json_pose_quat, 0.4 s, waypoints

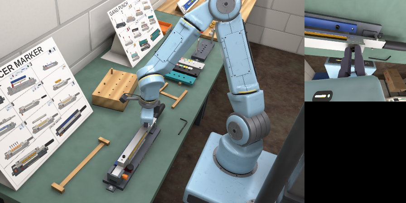R 404 73 947, 0 0 -100, 38 -92 0, 8. Base. Camera 85 862 1717, 28 -73 -62, -90 -42 9
{"arm": {"position": [0.404, 0.073, 0.947], "rotation": [0.002, 0.981, 0.196, 0.000], "gripper": 0.008}, "base": [0.000, 0.000, 0.000]}

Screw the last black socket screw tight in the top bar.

{"arm": {"position": [0.402, 0.073, 0.947], "rotation": [0.001, 1.000, -0.003, 0.000], "gripper": 0.000}}
